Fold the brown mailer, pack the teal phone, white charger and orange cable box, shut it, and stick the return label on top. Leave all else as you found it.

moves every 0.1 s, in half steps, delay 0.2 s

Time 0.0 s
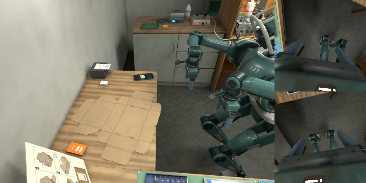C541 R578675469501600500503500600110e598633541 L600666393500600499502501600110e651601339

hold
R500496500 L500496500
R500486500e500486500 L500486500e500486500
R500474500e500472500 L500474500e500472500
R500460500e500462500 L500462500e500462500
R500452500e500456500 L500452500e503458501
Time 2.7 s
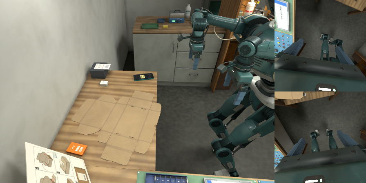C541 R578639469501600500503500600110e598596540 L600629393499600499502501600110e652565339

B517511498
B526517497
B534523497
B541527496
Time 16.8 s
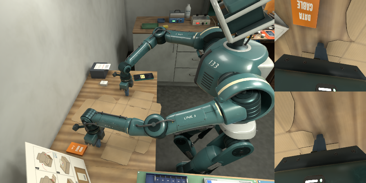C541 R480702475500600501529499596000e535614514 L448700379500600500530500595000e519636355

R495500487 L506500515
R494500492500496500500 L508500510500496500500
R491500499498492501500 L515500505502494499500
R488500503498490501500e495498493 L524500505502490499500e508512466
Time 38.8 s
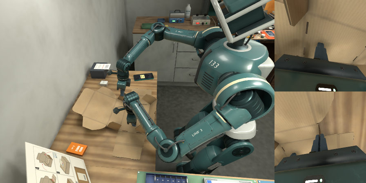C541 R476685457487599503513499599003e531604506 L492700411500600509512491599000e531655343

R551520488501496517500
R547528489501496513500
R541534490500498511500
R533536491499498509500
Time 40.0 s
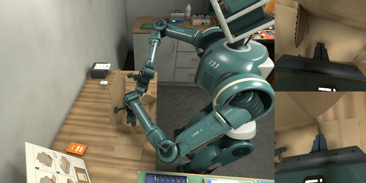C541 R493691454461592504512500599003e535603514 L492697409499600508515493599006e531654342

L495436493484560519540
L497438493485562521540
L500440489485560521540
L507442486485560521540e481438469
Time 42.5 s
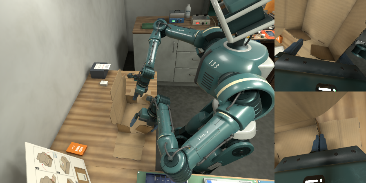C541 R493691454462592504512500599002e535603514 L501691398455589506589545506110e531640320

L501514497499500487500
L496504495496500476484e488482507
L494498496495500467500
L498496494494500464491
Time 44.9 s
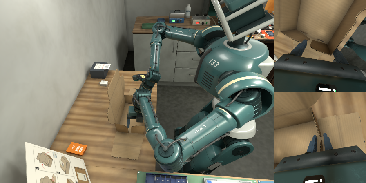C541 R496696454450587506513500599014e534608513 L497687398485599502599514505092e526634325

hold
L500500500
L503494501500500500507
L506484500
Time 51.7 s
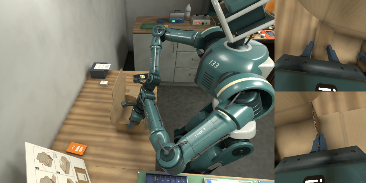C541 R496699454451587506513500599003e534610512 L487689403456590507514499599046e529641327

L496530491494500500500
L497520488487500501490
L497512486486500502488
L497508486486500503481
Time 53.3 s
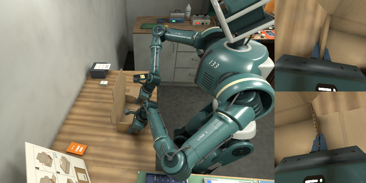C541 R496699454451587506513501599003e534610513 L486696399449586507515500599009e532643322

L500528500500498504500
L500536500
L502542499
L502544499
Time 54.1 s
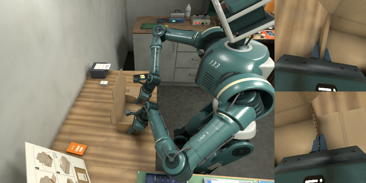C541 R496699454451587506513500599003e534610512 L486697399447584508514499599009e533644322

L500548500
hold
hold
hold
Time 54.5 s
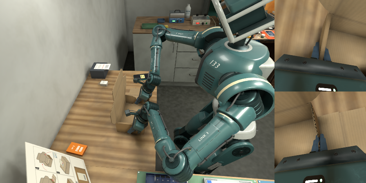C541 R496699454451587506513500599003e534610512 L486697399447584508514499599009e533644322

hold
hold
hold
hold
L500522500
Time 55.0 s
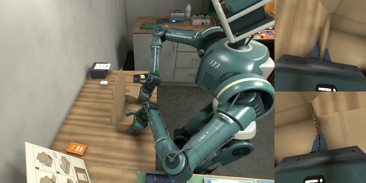C541 R496699454451587506513500599003e534610512 L486697399447585508514499599009e533644322

L500500500
L498494501
hold
L496504502
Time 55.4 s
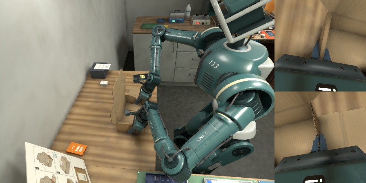C541 R496699454451587506513501599003e534610513 L486697399449586507514500599010e533644322

L496514502
L496522502
L498534501e504508500
L498540501
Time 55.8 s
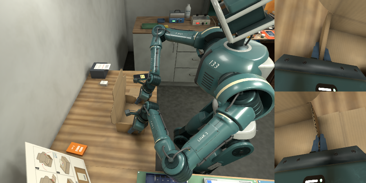C541 R496699454451587506513500599003e534610512 L486697399448585507514500599009e533645322

L498546501
hold
hold
hold
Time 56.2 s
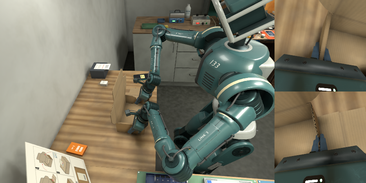C541 R496699454451587506513500599003e534610512 L486697399447585508514500599009e533644322

hold
hold
R503510501 L498524501499500503506
R500500500501500502521 L497506499
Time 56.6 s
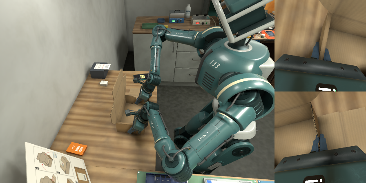C541 R496699454451587506513500599003e534610512 L486697399447585508514500599009e533644322

R499498498 L498500501
hold
hold
R500498500
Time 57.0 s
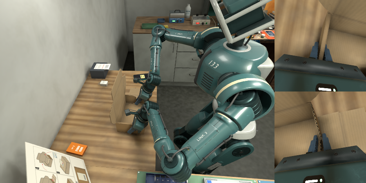C541 R496699453451587507514500599024e534610512 L486696399447585508514500599015e532644322

R503478501
R507454501e506462508 L499506498
R513426501
R516408507 L499506498501500502492
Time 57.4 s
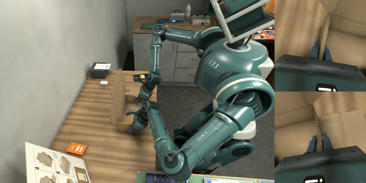C541 R497695453450586507514500599024e534609513 L486696399447584508514500599015e533644322

R517414532
R518436564499500498476e562456565
R516466591493498494500e587476585
R514496602487496488500e610512599
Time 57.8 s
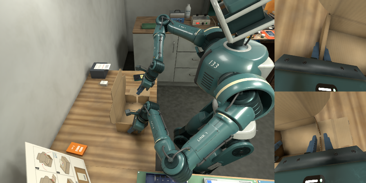C541 R500678458450586506513500599024e539598519 L486696399446584508514500599009e533644322

R514526596470494475500e620540591
R515544589458490466500e613544570
R512550582451488464500e594548550
R509550574451488464500e560558529
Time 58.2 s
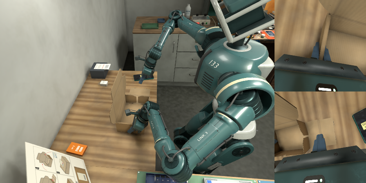C541 R504680481466593486511519598000e568601542 L486696399446584508514500599009e533644322

R509548568456490466500e529554512 Le501502502
R507538553463492474500e510540502
R505522533474494485500
R503510512489496494500
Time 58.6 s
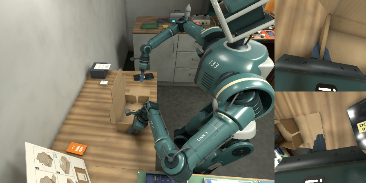C541 R505689496490589455513546588000e576611546 L486696399446584508514500599009e533644322

R501504502
hold
hold
R499510498494500500500 L499504498506500500500
R498518496490500502500 L498502496513500499500
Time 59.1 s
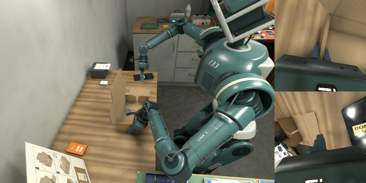C541 R506690498493586450512550586000e575613546 L486696399446584508514500599009e533644322

R499522492 L498502496516500498500
R498524484498500501500 L498502496516500498500
R496524474 L498502496516498498500
R494524466 L498502496513498499500
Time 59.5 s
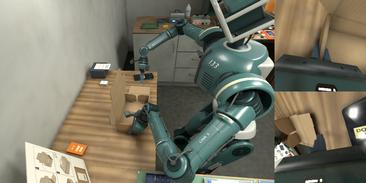C541 R506694497492584446512554583000e575614546 L486696399447584514514492599009e535644319

R493516457 L499502498506500500500
R492508456500500500512
R495488467
R499470481498500501526
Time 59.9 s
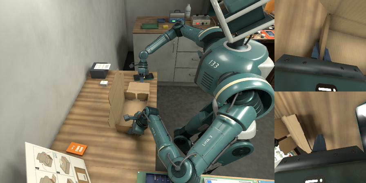C541 R505698490492584446512554583000e571616544 L485696398448583521514483598009e537644315

R498460486494500500500 L500502500496500502500
R497460482488500503522 L501502502490500502500
R495462476484504509500e516494507 L499502503484500502500
R494464470482510514515e521494509 L499506503482500503500
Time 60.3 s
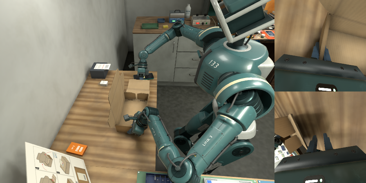C541 R504692484492582444512557581030e571615544 L485696398448583520514485598009e537644316

R491470458481512517500 L503516501482500503500
R489476448483512518500 L506528498484500502500
R486480441491512515500 L507530495
R486486439497512514500 L507530495494500500500
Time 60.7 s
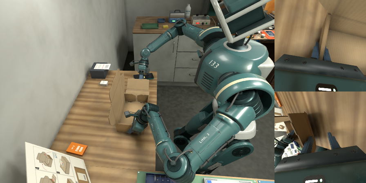C541 R503685478481574435511567574049e574614545 L485696399447584511514495599009e534644320

R485496437500512511500
R485506437502512510500e456482483
R487504443502510510500e452480479
R489498448501508508500e462490481
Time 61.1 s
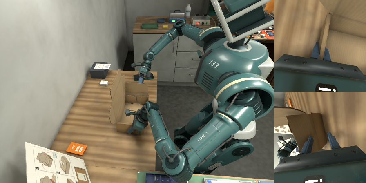C541 R500682464466569435510571570050e568613543 L485697399446584508514500599009e533645322

R491496456500508506500e475506487
R492494460507506506500e480516489
R495504472531506502500e465514478
R493510483556508501500
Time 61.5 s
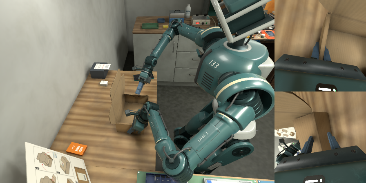C541 R498682455459567438510571570049e563612541 L485697399446584508514499599009e533645321

R492512490569508500500
R491514495571506499497
R493516499568504498500e408476414
R494516502559504497500e423478413 Le503506497
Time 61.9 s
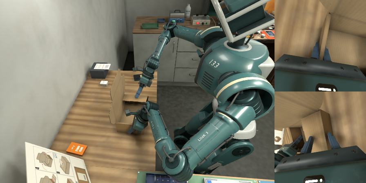C541 R497683450455584471512538592049e547612529 L486697399446584508514500599009e533644322

R494522502542502496500e449492434
R497528503524502496500e471504460
R500536504
R500540504504500498497
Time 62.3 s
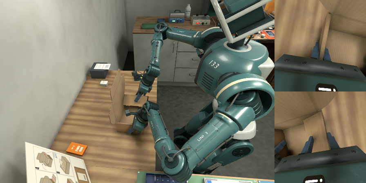C541 R496686449456590502514505599047e536609517 L486697399447584508514500599009e533644322

R500540504
R500538506501500497494
R499528509507500497500
R501522513514500497488
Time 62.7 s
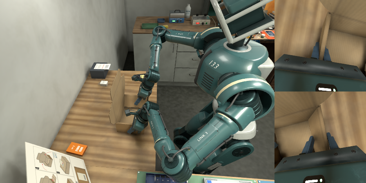C541 R497694450456589506514501599041e535614514 L486697399447584508514500599009e533644322

R500514515514502497500
R500510515512502497490
R502510521513502499490
R503508527512502502490
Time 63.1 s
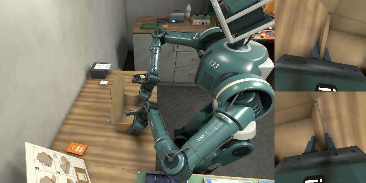C541 R497697451457590511514495599032e534615512 L486697399447584508514500599009e533644322

R501508530510502502490
R500510526507502506490e503500503
R497508519500504511490e505500507
R495506513496504512490e508504514
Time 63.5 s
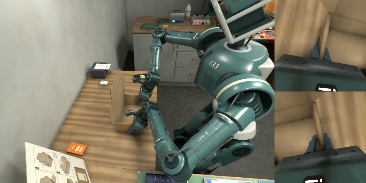C541 R497696453454588511513495599021e535614514 L486697399447584508514499599009e533644322

R496504510497502508493
hold
hold
R493514505503500503500
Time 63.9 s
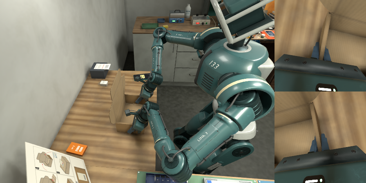C541 R497697454448585507513500599009e536615516 L486697399447584508514500599009e532644322

R490524502502500504497
R490532502499500503505
R493540503
R493542503
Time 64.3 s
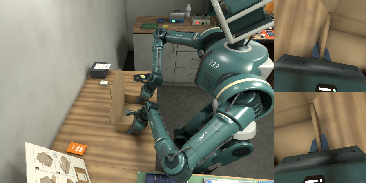C541 R497697454446584508514500599009e536616516 L486697399447584508514500599009e532644322

R493542503
R493542503
R493540503
hold
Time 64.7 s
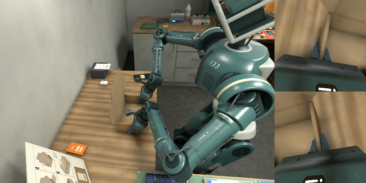C541 R497698454447585507514500599010e536617516 L486697399447584508514500599009e532644322

hold
R496522502 L501514497
R497506499502498504516 L497504499499500503516
R497502499 L497502499
R497502499
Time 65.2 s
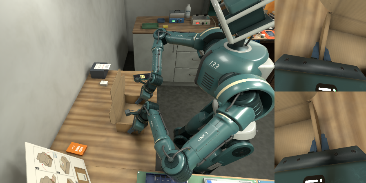C541 R497698454448585507513500599011e536617516 L486697399447585507514500599014e532644322

L497504499
R500500500 L497502499500500500500
R500478500e499484498 L497484499498500496500
R500448500e502466506 L497458499499500492500
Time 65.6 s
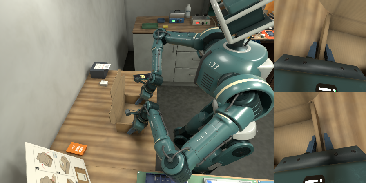C541 R497698453447584507513500599026e537617516 L486696399447584507514500599025e532644322

R501412502499500498500e509442518 L498426501498498486500e490480502
R510394509499498492540e520430528 L503410497497496482500e474456506
R536406530499492483540 L513406488498498479500
R565440558501488476540 L525416470497498477500
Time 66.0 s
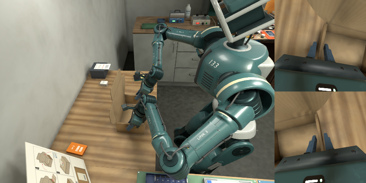C541 R497681454448585506512500599026e539606520 L486682398455589506513500599025e529637323

R566476585499488472540 L544446449497496477500
R549500608499488472540 L561474432497496477500
R526512621500488470537e604502569 L568490422497498477500
R505512623501488471500e587502548 L569494422497498477500
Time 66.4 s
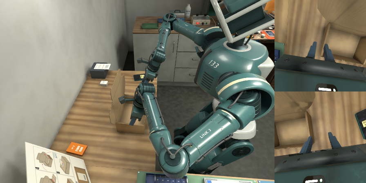C541 R509673472465594502503498600062e558600537 L495670388470595504510499599025e531630315

R496512627499488472500e575508536 L569494420496496476500
R497512629499486472500e557510524 L569494420496496476500
R496510627501486471500 L569494422497496477500
R495514623502488473500 L566494425497496477500
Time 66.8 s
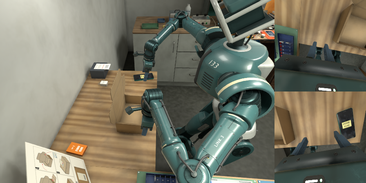C541 R510675496482598500495499600090e571601544 L508668374485599502509499600025e539627304

R496536610501492480500 L552496442497498482500
R497556592500494489500 L534498462497500488500
R499560555 L518500480
R499552520
